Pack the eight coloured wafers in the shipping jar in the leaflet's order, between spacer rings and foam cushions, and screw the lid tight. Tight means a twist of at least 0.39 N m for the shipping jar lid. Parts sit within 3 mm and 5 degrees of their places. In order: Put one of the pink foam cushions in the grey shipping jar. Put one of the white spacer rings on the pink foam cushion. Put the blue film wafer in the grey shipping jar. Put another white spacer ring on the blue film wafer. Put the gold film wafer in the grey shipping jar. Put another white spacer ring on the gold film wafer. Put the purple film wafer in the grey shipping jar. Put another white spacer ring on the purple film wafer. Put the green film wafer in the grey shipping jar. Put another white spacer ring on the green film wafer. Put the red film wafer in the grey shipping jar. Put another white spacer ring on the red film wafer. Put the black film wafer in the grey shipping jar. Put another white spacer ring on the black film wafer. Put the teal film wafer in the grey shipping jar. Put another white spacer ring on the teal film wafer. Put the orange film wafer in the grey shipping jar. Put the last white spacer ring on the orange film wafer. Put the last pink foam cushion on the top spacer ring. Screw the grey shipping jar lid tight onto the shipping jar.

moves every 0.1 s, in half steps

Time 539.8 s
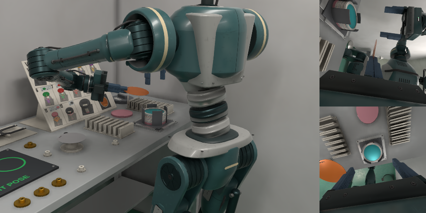C517 R494590624500600500551500586110e563542654 L468594593599512510513401492000e413558519

L525506547485500475500
R500500500500500500500 L538504566489500485500
L549502581496500492500
R502502500 L553500587e543512586
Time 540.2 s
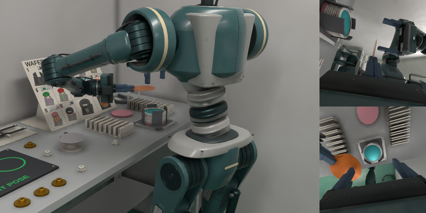C517 R494589624500600500551500586110e563541654 L475594606600500509500400500000e420564533

L549500581e543502580
L542500574e544504570
L531500552
L518500527
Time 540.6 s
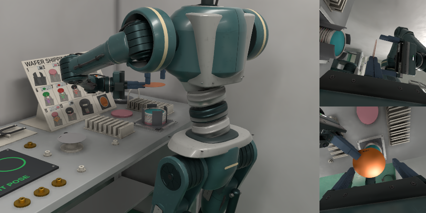C517 R494590624500600500551500586110e563542654 L484594621600500509500400500000e429565547

L507500512
hold
hold
hold
R500506500
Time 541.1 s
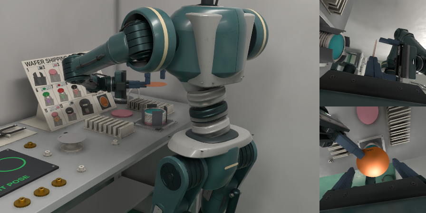C517 R494590624500600500551500586110e563541654 L485594623600500509500400500000e430566549

R500514500
R500518500
R500516500
R500510500
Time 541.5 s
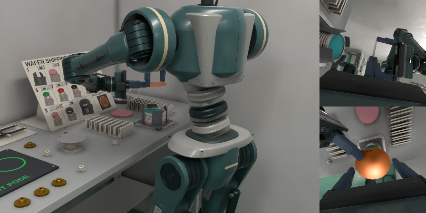C517 R494592624500600500551500586110e563543654 L485594623600500509500400500000e430566549

hold
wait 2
R500500500500500500487
hold
hold
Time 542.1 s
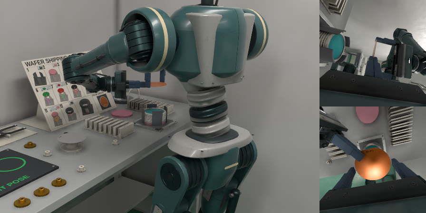C517 R494593624500600500551500586106e563543654 L485594623600500509500400500000e430566549

hold
hold
hold
R498500500500500500497
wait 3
L502500500500500500512
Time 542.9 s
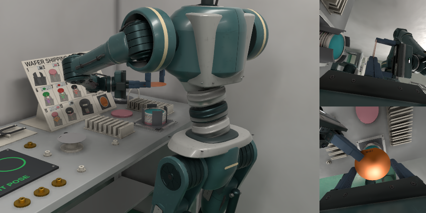C517 R494593624500600500551500586099e563543654 L485594623600500509500400500000e430566549

hold
hold
hold
L492500500
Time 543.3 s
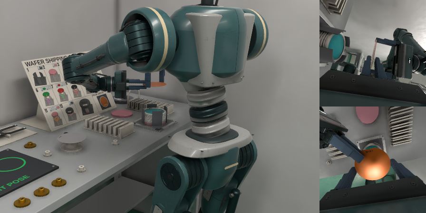C517 R494593624500600500551500586099e563543654 L485594623600500509500400500012e430566549

L482500499
L462500496
L438500496
R500510500 L428500494
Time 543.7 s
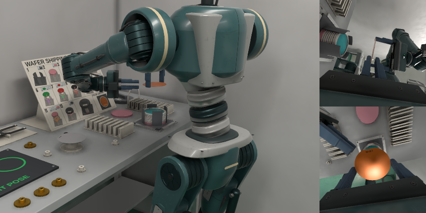C517 R494593624500600500551500586099e563543654 L475594622600500509500400500012e429565548

R502528500500500502500 L434500494
R502556498502500504500 L454502497
R502586498504500506500e508532496 L476502499
R502592498504500506500
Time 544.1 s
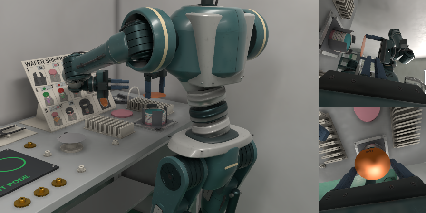C517 R494608623497600502551500586099e564548653 L466594621600500509500400500012e430565550

R502574500 L498500500
R500548500502500504500
R500524500
R500508500
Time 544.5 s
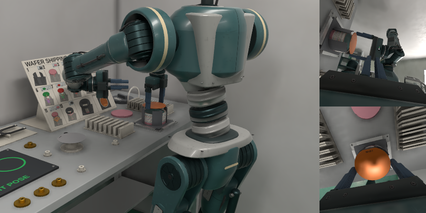C517 R495616624495600504551499586099e565553652 L466594621600500509500400500012e430565550

hold
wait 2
R502502500
R504506500502500500500
R504510500
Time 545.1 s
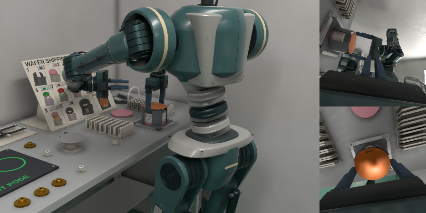C517 R495617623495600504551499586099e566554652 L466594621600500509500400500012e430565550

R500512500
R500516500
R500520500
R500518500
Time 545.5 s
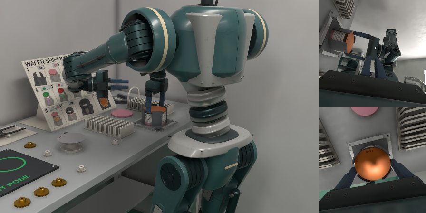C517 R495621623495600504551499586099e566555652 L466594621600500509500400500012e430565550

R500514500
hold
hold
hold
hold
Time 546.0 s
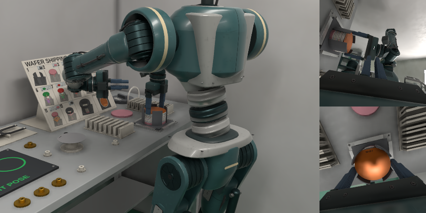C517 R495622623495600504551499586099e566556651 L466594621600500509500400500012e430565550

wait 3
R500504500500500500511
hold
hold
R500500500
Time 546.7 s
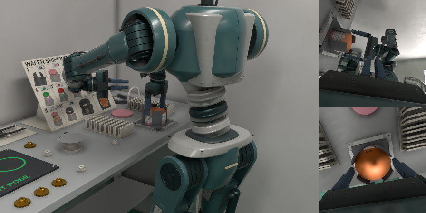C517 R495623623495600504551499586110e566556651 L466594621600500509500400500012e430565550

R500494500 L500498498498502502500
R500480500 L500492498496504506500
R498462506502500502500 L498486492497506512500
R491444521504500506500 L493482480499510522500
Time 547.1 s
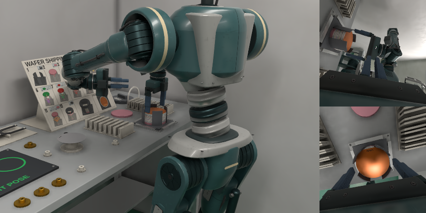C517 R495618624494600505551499586110e566554652 L466593621600505507504400502012e429562550

R482442539507500512500 L488484469500512530500
R470462568511500521500 L484488461502512534500
R457482593516500529500 L479494455504512534500
R454492601518500531500 L479498453506512534500e466446466
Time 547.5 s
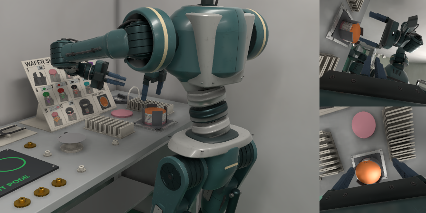C517 R489610637480597513551499586110e571550653 L463590613596528498528404499012e421552543

R454492599520500533500 L477500453506512534500e470444466
R456492599520500533500 L477500451508512536500
R456492599518500533500 L477502449508514536500
R456490599518498533500 L475502449508514534500
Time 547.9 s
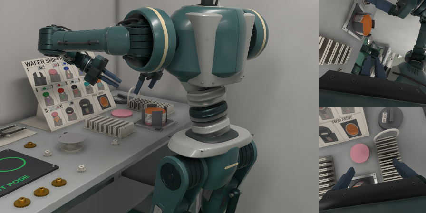C517 R479608658458587525551500586110e577551653 L458590602585552492551414491012e414541535

R456490601520498533500 L473502449508512534500
R457494595520500533500 L473502449508512534500
R461504582518500533500 L473502449508512534500
R469524562518500533500 L473502449508512534500
